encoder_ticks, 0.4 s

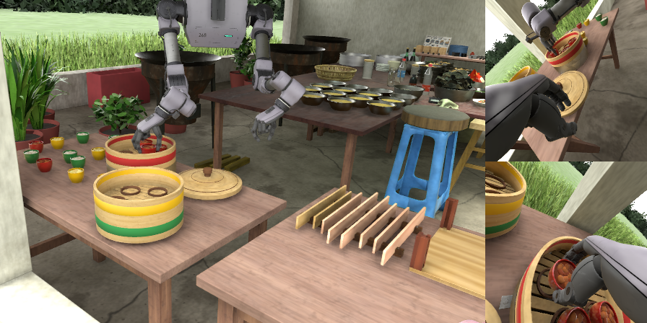R joints 21 -6 70 -42 -87 82, 533 -326 141, -1 0 -100, 18 -98 0, 53, tips 14 12 124, 23 80 125, 5 80 125, -12 43 56, -28 40 51. L joints 34 -5 72 34 -102 -78, 557 129 188, -2 0 -100, -1 100 0, 32, tips 15 -23 124, 23 -71 125, 5 -70 125, -11 -40 66, -27 -38 59. Torso joints 528. Base. Camera 2191 -337 711, -91 22 -35, 21 98 5
2287,1984,2849,1570,1063,2983,53,14,12,124,23,80,125,5,80,125,-12,43,56,-28,40,51,2436,1996,2866,2437,884,1162,32,15,-23,124,23,-71,125,5,-70,125,-11,-40,66,-27,-38,59,528,0,0,2048

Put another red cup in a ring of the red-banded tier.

2290,1986,2808,1571,1096,3012,38,16,30,122,23,71,124,5,70,123,-12,43,56,-27,40,51,2437,1996,2865,2438,884,1162,32,15,-24,124,23,-71,125,5,-71,125,-12,-40,65,-27,-37,59,528,0,0,2048
